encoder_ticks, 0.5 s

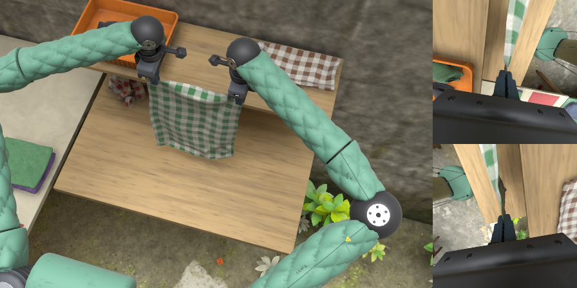R joints 119 41 -96 98 113 -99 -32, 753 -169 487, 0 0 -100, 100 0 0, 2. L joints 113 34 -87 97 110 -103 -24, 750 88 488, 0 0 -100, -100 0 0, 2. Torso joints 648. Base. Camera -19 -317 1705, 45 12 -89, 28 -96 1
3402,2511,954,3165,3335,919,1686,2,3328,2434,1058,3147,3301,878,1770,2,648,0,0,2048

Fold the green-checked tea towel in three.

3402,2511,954,3165,3336,919,1686,1,3328,2434,1058,3147,3301,878,1769,1,648,0,0,2048
